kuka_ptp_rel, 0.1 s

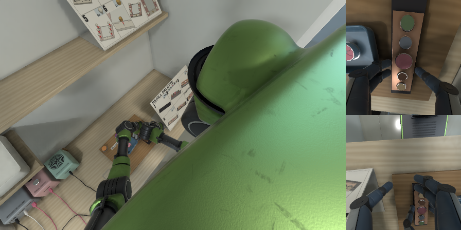R joints -10 -19 108 -39 -94 -83, 333 -245 85, -1 2 -100, -3 100 2, 44, tips 0 -31 145, 12 30 147, -12 30 147. L joints -42 25 47 38 -51 115, 456 -186 38, -4 2 -100, 2 -100 -2, 49, tips 0 33 145, 12 -33 146, -12 -33 147. Torso joints 762. Base. Camera 72 -53 969, 28 -38 -88, -80 -60 0

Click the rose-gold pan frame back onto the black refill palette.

L: PTP_REL {A1 1.05, A2 -3.06, A3 5.42, A4 -0.53, A5 -2.52, A6 0.62}
L: GRIP(64.1)
L: SET_thumb({thumb_x 0.0, thumb_y 6.6, thumb_z 0.0})
L: SET_index({index_x 0.0, index_y -7.6, index_z 0.0})
L: SET_middle({middle_x 0.0, middle_y -7.6, middle_z 0.0})
